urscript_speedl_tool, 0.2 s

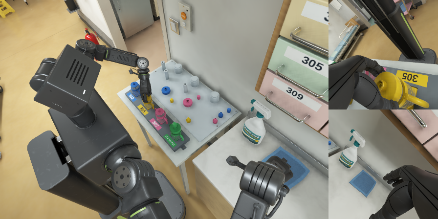R 204 620 187, 0 100 0, 80 0 60, 81, tips 13 -10 103, 18 89 104, 3 90 105, -11 90 102, -24 88 86. L -243 906 758, 1 100 1, 1 -1 100, 51, tips 13 -7 105, 20 -70 105, 5 -71 105, -9 -35 48, -18 -35 44. Base. Camera 1009, -12 80 58, 99 15 0

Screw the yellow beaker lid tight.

speedl(in_tool([0.000, -0.002, -0.001, 0.00, 0.00, 0.00]), a=5) # right
rq_move(0) # right
set_thumb([0.000, 0.000, 0.000]) # right
set_index([0.000, 0.000, 0.000]) # right
set_middle([0.000, 0.000, 0.000]) # right
set_ring([0.000, 0.000, 0.000]) # right
set_little([0.000, 0.000, 0.000]) # right
speedl(in_tool([0.000, 0.000, 0.000, -0.02, 0.00, 1.97]), a=5) # left
rq_move(140) # left
set_thumb([0.000, 0.000, 0.000]) # left
set_index([0.000, 0.000, 0.000]) # left
set_middle([0.000, 0.000, 0.000]) # left
set_ring([0.000, 0.000, 0.000]) # left
set_little([0.000, 0.000, 0.000]) # left
set_base([0.000, 0.000, 0.00])
